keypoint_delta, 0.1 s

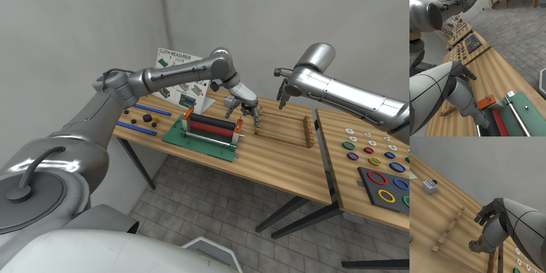R 339 359 542, 0 100 0, 35 0 94, 50, tips 13 18 134, 25 84 135, 6 84 135, -11 84 131. L 148 376 442, 0 100 0, -95 0 30, 72, tips 9 8 134, 18 -111 135, 6 -48 87, -11 -44 71. Base. Camera 542, 0 73 68, 100 0 0

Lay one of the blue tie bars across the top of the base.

R500500500501500504498500496t500499500i500500500m500500500r500500500 L500500500496500501504500499t500501500i499499500m500501493r500500500 B500500500
